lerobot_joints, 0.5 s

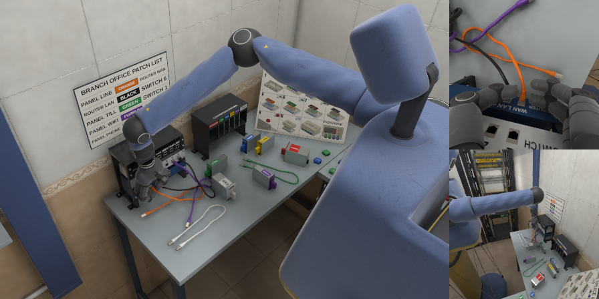R joints 95 -2 -119 81 -69 2 78, 784 135 74, 10 -13 -99, -8 99 -14, 18, tips 0 -21 158, 15 20 160, -15 20 160. Torso joints 891. Base. Camera -125 637 1205, 54 -51 -67, -69 -73 1
{"j1.pos": 94.6, "j2.pos": -2.0, "j3.pos": -119.0, "j4.pos": 80.7, "j5.pos": -68.7, "j6.pos": 2.5, "j7.pos": 78.1, "grip.pos": 12, "thumb_x.pos": 0.0, "thumb_y.pos": -21.2, "thumb_z.pos": 158.0, "index_x.pos": 15.2, "index_y.pos": 19.6, "index_z.pos": 160.0, "middle_x.pos": -15.2, "middle_y.pos": 20.0, "middle_z.pos": 159.8, "t1.pos": 891.0, "forward.pos": 0.0, "left.pos": 0.0, "turn_left.pos": 0.0}

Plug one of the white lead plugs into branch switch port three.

{"j1.pos": 95.2, "j2.pos": -1.1, "j3.pos": -115.8, "j4.pos": 84.0, "j5.pos": -67.8, "j6.pos": -0.2, "j7.pos": 83.6, "grip.pos": 12, "thumb_x.pos": 0.0, "thumb_y.pos": -21.2, "thumb_z.pos": 159.0, "index_x.pos": 15.2, "index_y.pos": 19.6, "index_z.pos": 159.8, "middle_x.pos": -15.2, "middle_y.pos": 19.9, "middle_z.pos": 159.8, "t1.pos": 890.9, "forward.pos": 0.2, "left.pos": 0.0, "turn_left.pos": 0.0}
